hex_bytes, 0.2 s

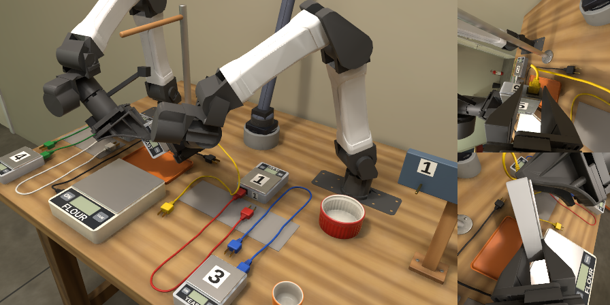R -183 459 780, 62 73 -30, 2 -39 -92, 25. L -73 439 786, -37 49 79, 47 83 -30, 37. Camera 576, 0 55 84, 100 0 0

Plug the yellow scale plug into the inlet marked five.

800800800800800800CE085D81A7B47EA8307F2818
